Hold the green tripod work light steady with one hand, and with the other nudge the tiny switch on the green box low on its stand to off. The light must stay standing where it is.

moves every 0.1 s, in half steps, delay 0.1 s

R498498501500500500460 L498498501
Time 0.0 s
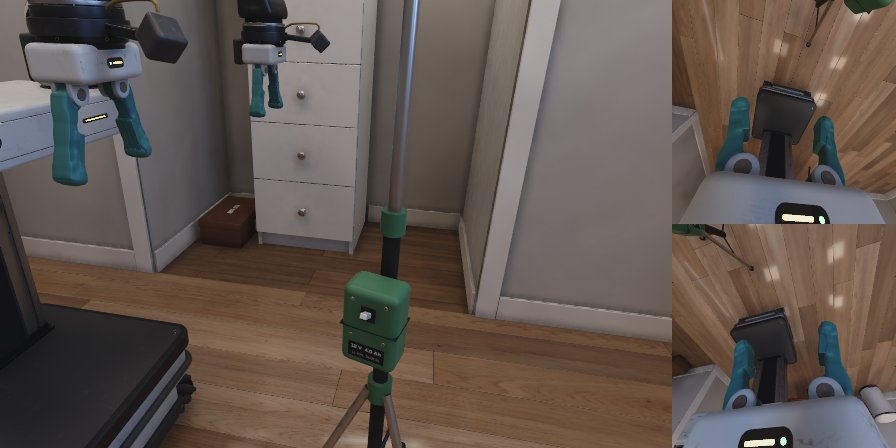C523 R450529341500600500480500402072e386440368 L472532429500600500480500402072e407442456

R515510507500494497460 L508496494497502492500
R537526515501484492460 L523492481493504483500
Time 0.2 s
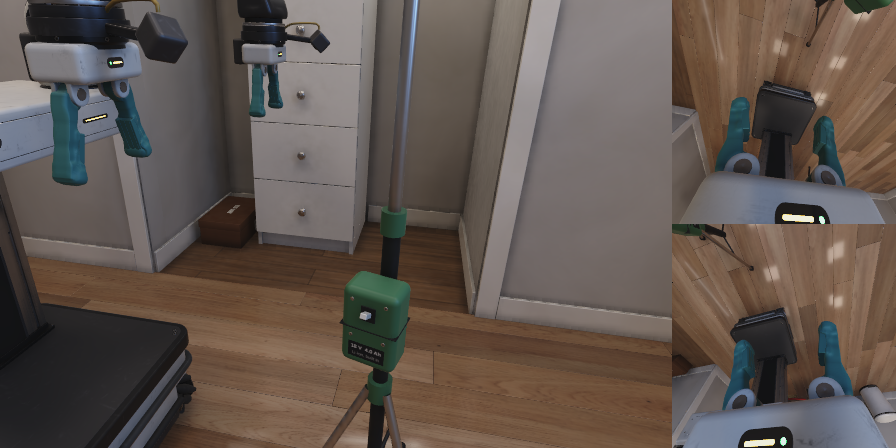C523 R450529341500600500481500402072e386440368 L472532429500600500480500402072e407442456

R560544524502474486460 L539490468491506472500
R574554529505468482460 L549486461489508466500
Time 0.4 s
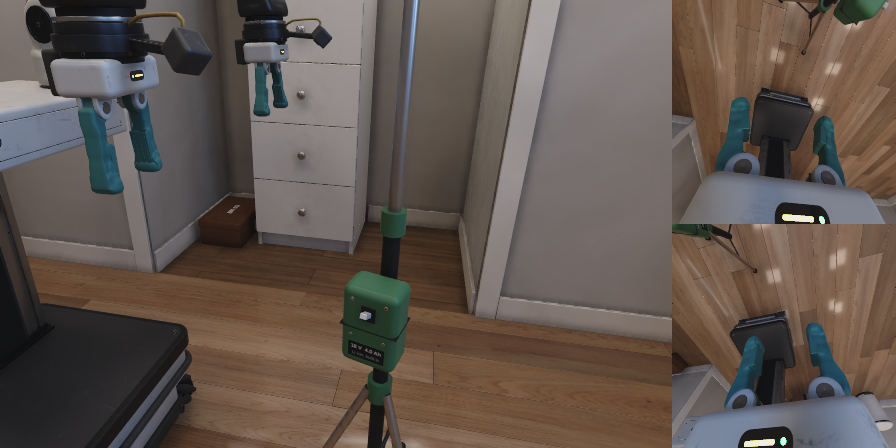C523 R455533343503600501487501401035e388441368 L475531426507600497478499402072e407442455

R583560532505464479471 L552484456487510463500
R584562534505464479500 L552484456485510461500
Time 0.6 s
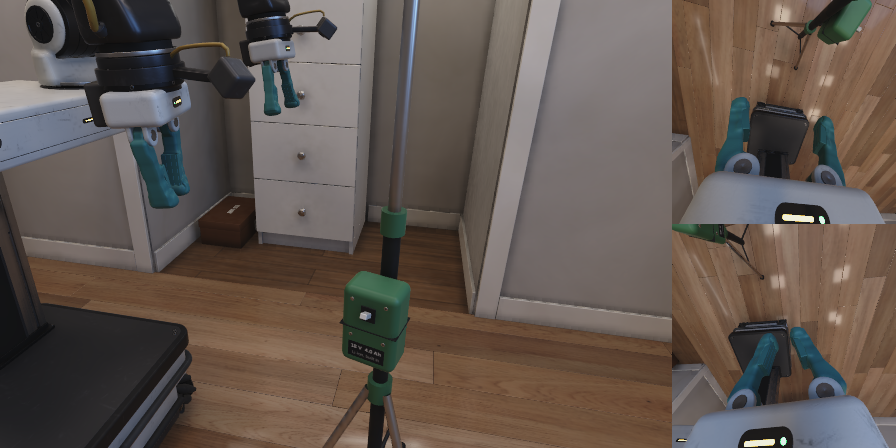C523 R463539346509600504500504400002e393445366 L480530422520598493475498403072e407442455

R584562534503464481500 L552484456487510460500
R584560534502464479500 L554482455487510460500
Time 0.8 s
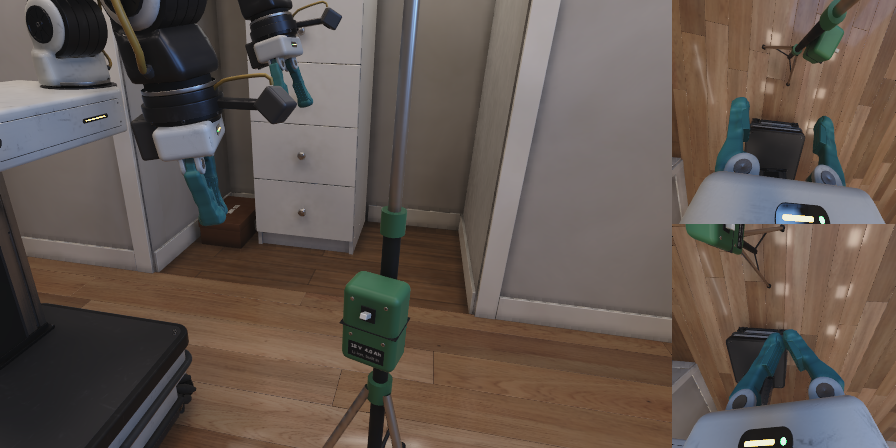C523 R472546349515599507513505401000e399449363 L486528417532594487471497404072e407442454

R584560534504464478500 L554482455485510461500
R583560532505464479500 L552482456484510460500
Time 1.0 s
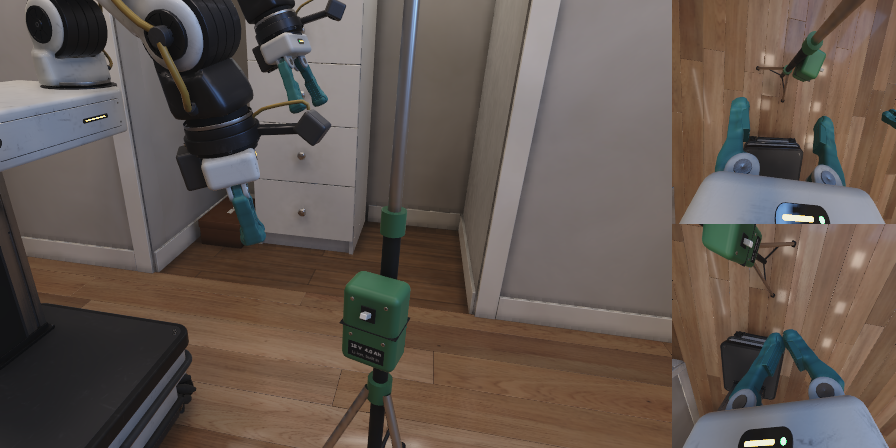C523 R481552353520597510526505403000e405456361 L492527413544588482467497406072e407442453

R583560532505464479500 L551482457484510460500
R584560534504464478500 L551480455487510460500
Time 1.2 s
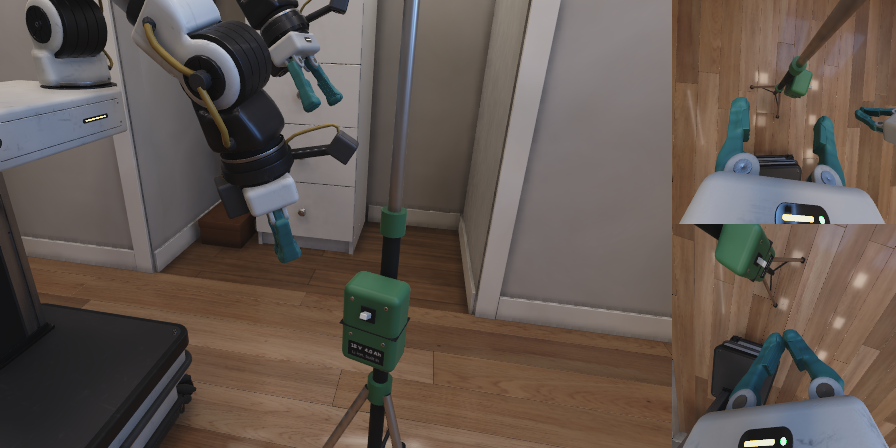C523 R489559356524596515538505408000e410463358 L497525408555580476464496407072e408443452

R581556532504466478500 L551480455487510460500
R574552529503468481500 L550480456485510461500
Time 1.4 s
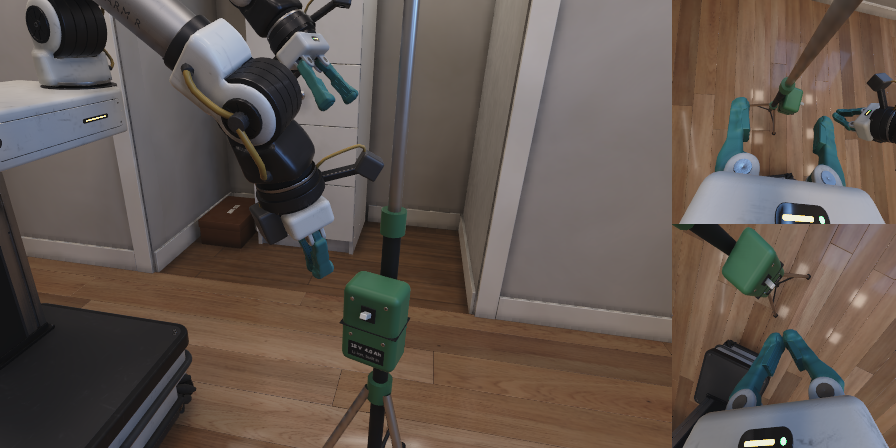C523 R500567360530593521553503415000e417478356 L504523402566568469459498409072e410446449

R552538522503476486500 L544482462487508463500
R526520513501488492500 L537484469488506469500
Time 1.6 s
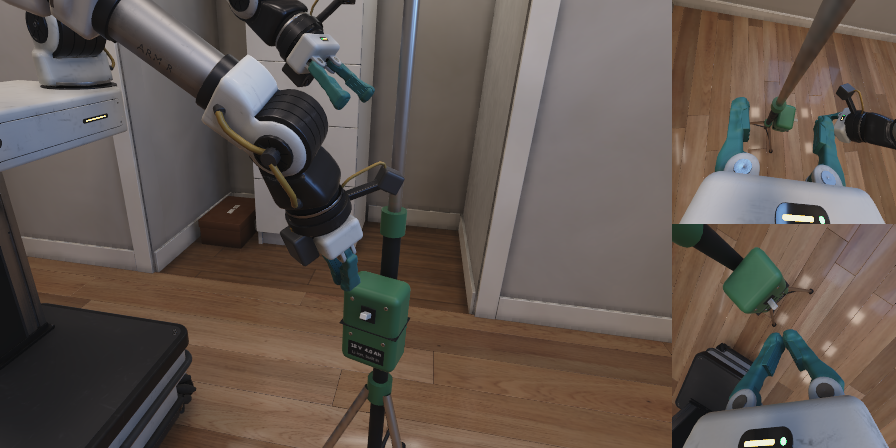C523 R505571362532592525559501419000e419483356 L508521399571560464456498410072e411447447

R508504504501496494500 L522488480492506479500
L509494492
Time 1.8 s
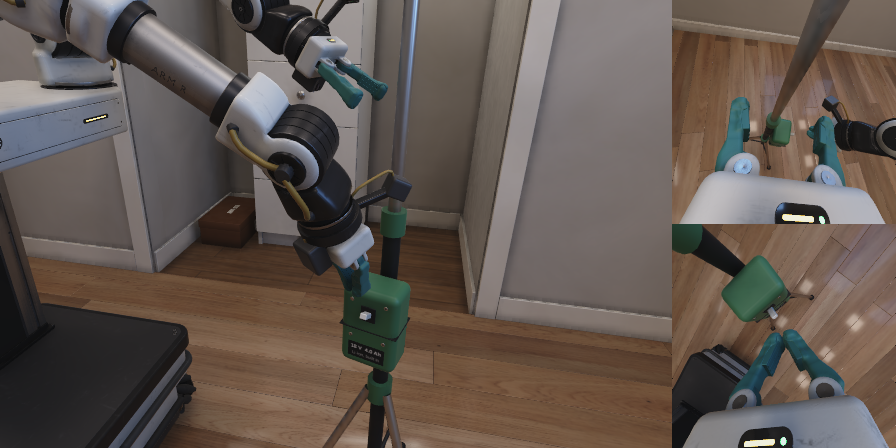C523 R507573363533591526562501421000e421488356 L512520396576552461455500411072e412449444

hold
hold
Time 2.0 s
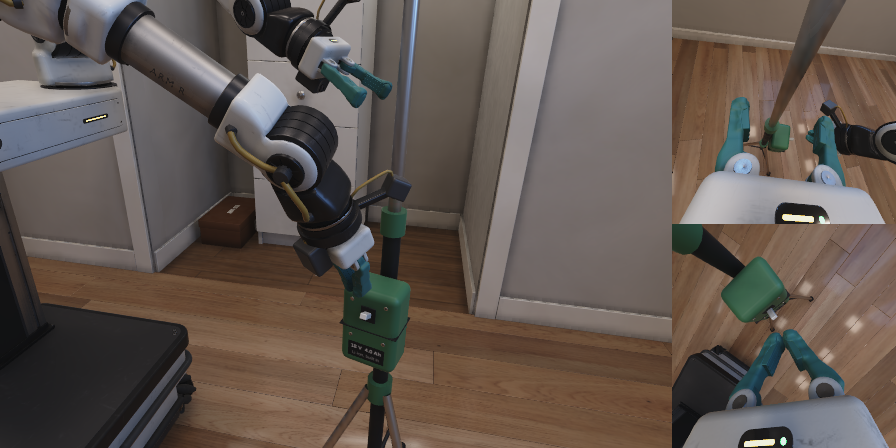C523 R507572363533591526562500421000e421488356 L512520395577550460454500411072e413450444

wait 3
R498496504 L498496504
hold
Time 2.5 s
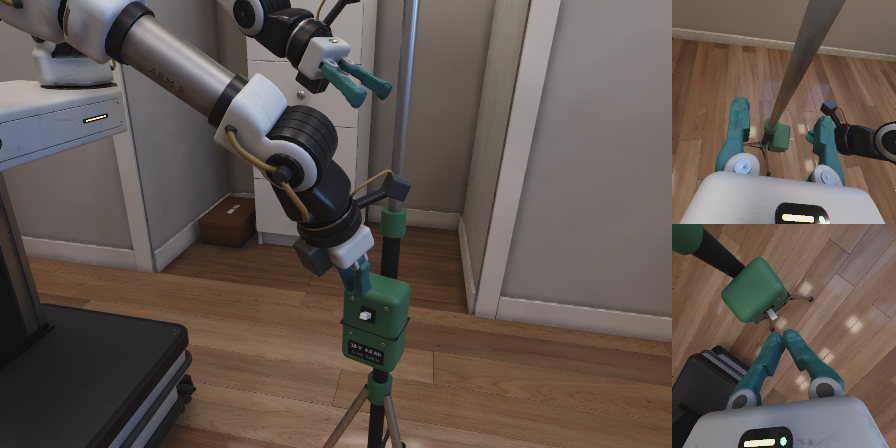C523 R507572363533590526562500421000e421488356 L512520395577550460454500411072e413450443

R498496501
hold
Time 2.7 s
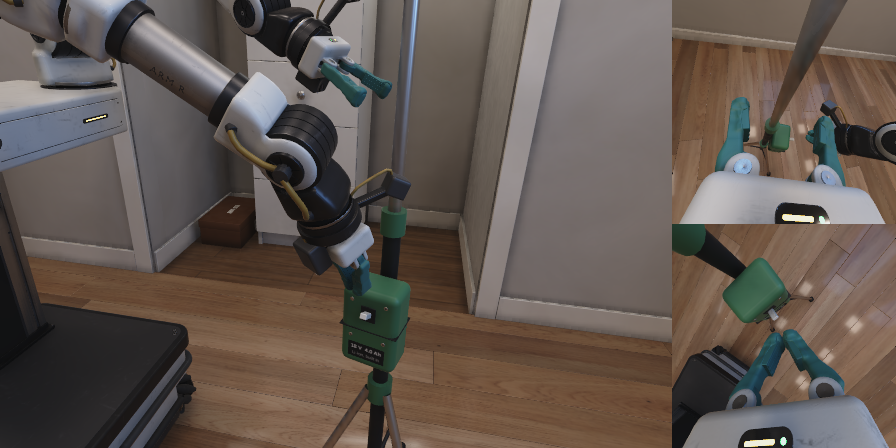C523 R507572363533590526562500421000e421488356 L512520395577550460454500411072e413449444

hold
R504514512 L518512487
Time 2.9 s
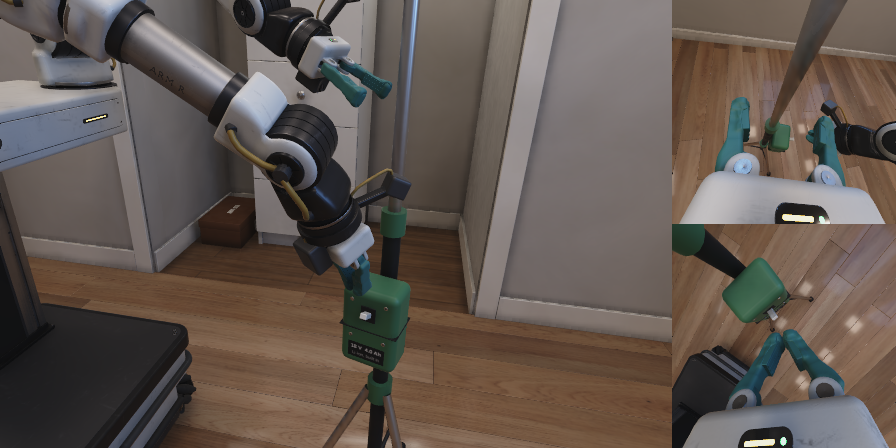C523 R507572363533590526562500421000e421488356 L512520395577550460454500411072e413450444

R510530525 L536524475500498500500
R513538525 L547530470
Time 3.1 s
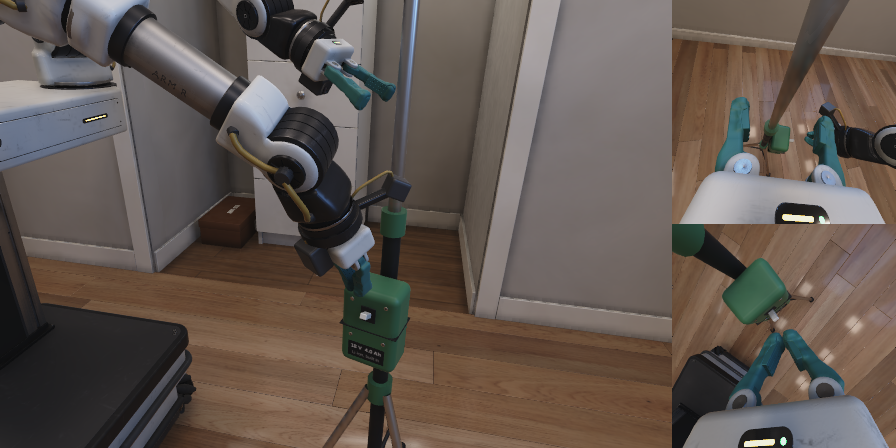C523 R508574365533590526562500421000e421489356 L515521394577550460454500411072e415451443

R510532522 L542526473500500500460
R507524517 L529518482500500500460
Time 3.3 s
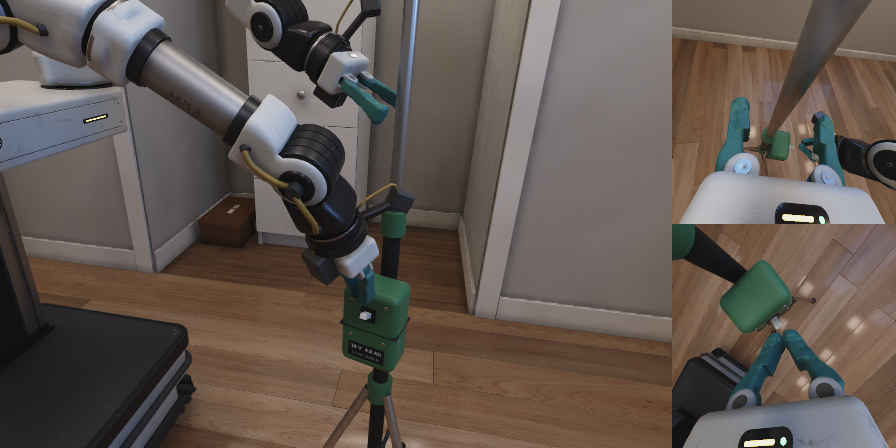C523 R510578367533591526562500421000e422493359 L520525390577550461454500411072e418456440

R505518514500498500500 L519508492499500498460
R501514509 L508502497
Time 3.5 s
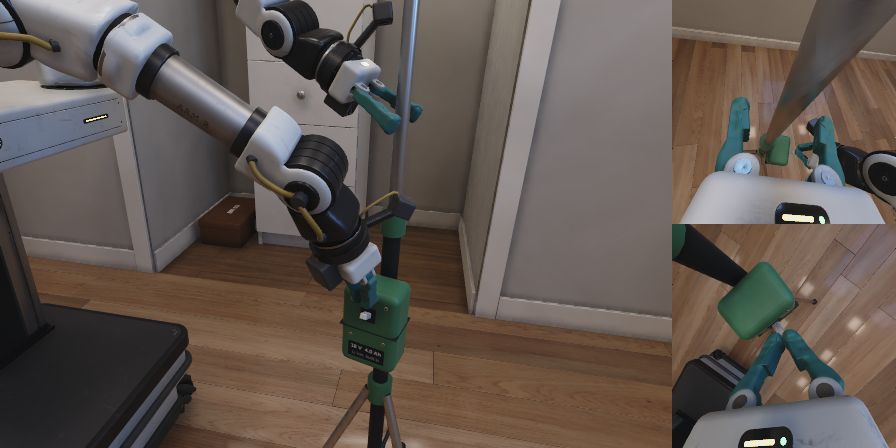C523 R511581369533591526562500422000e423497360 L523527389577551461454500411072e421459439

R500512507 L502500499498500501460
R502508506 L498498501498500501460
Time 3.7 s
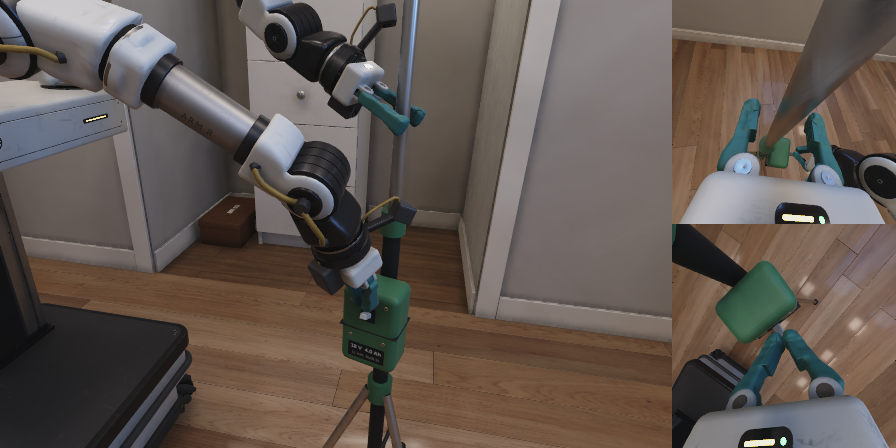C523 R511583370533591527563501422000e424499361 L524527388577550460454500411038e422461438

L498498501500500500468
R498500501
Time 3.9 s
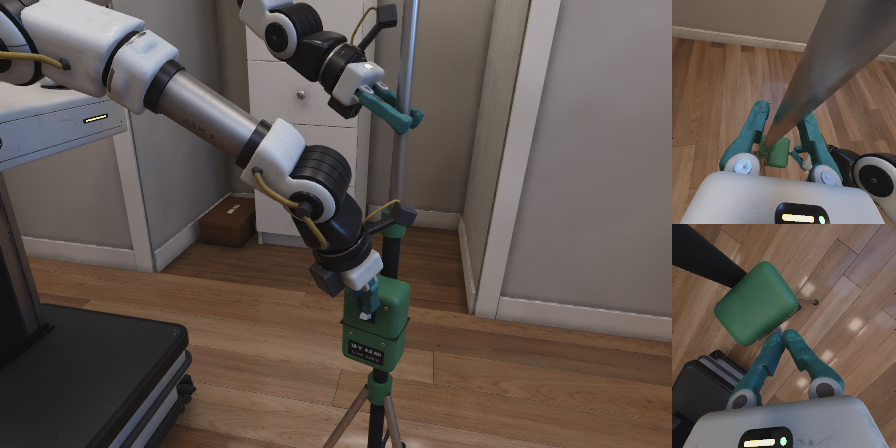C523 R511584370533591527563500422000e424501362 L524527388577550460454499411032e423461439

hold
hold
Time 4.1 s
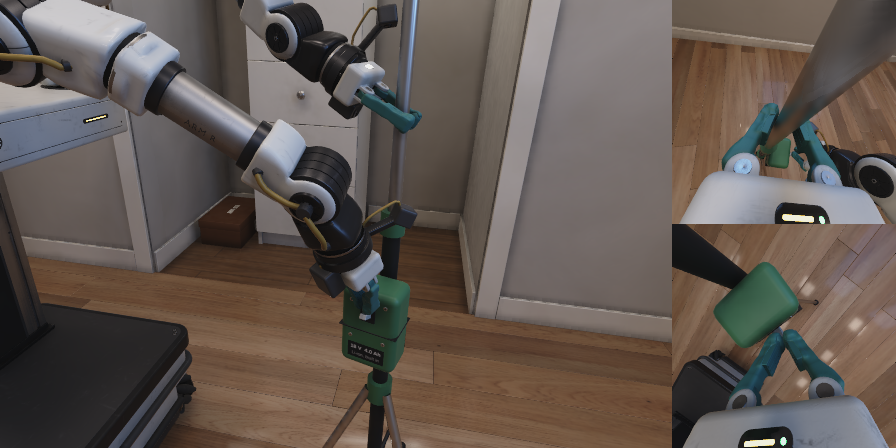C523 R511584370533591527563500422000e424501362 L524527388577550460454500411013e423461439

hold
hold
hold
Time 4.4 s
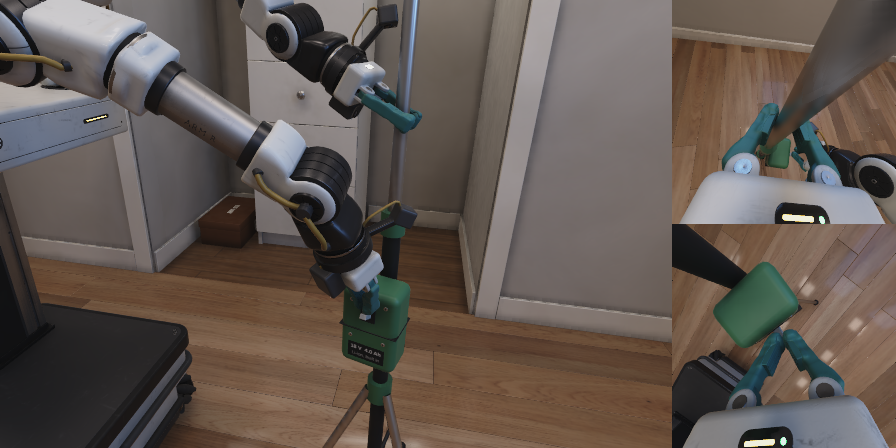C523 R511584370533591527563500422000e424501362 L524527389577550460454500411013e423461439

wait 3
R496496501
hold
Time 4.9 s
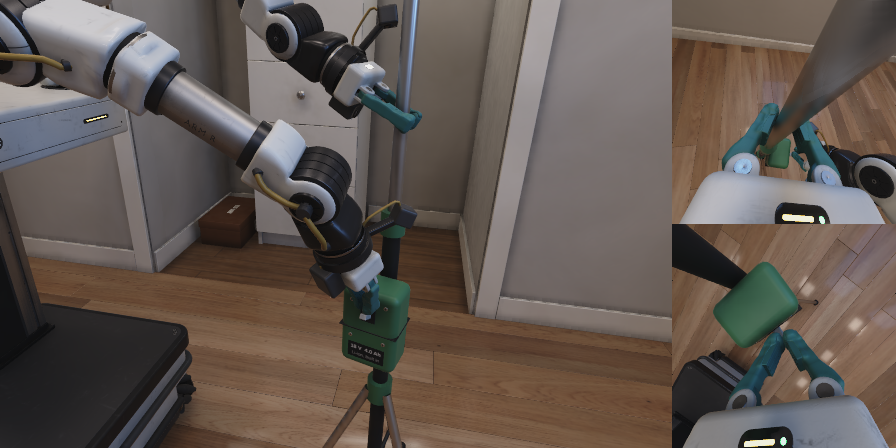C523 R511584370533591527563500422000e424501362 L524527389577550460454500411013e423461439

hold
hold
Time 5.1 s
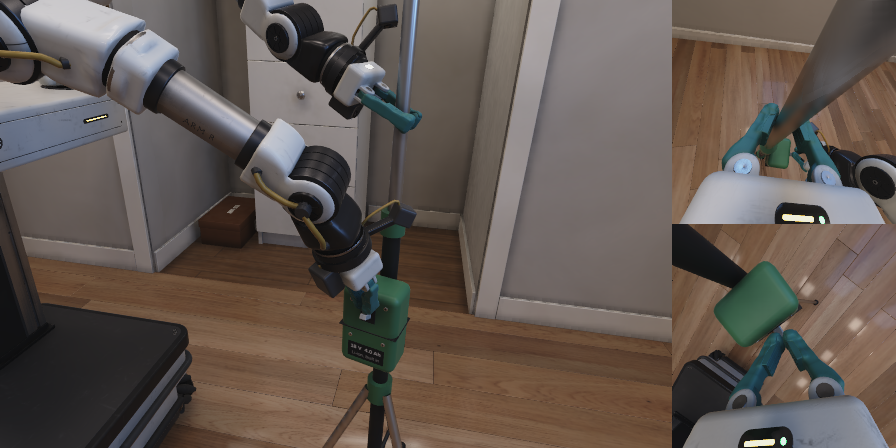C523 R511584370533591527563500422000e424500361 L524527389577550460454500411013e423461439

R497510500
R497522500497502500500
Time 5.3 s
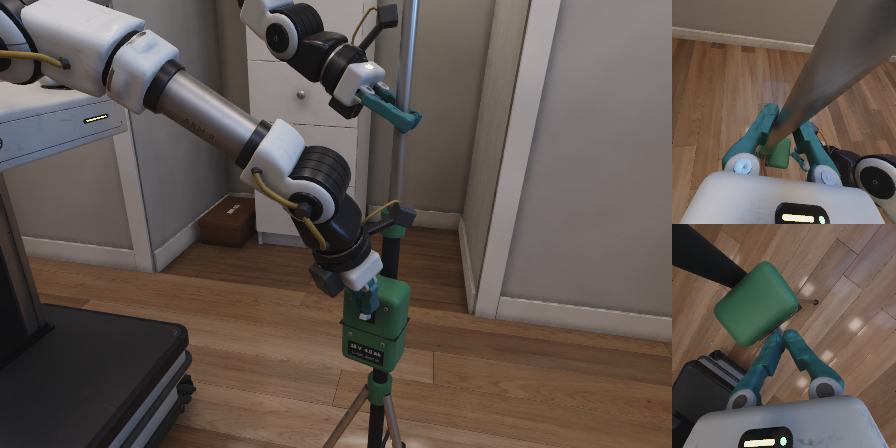C523 R511584370533591527563500422000e424501362 L524527389577550460454500411013e423461439

R498526501
R498520501
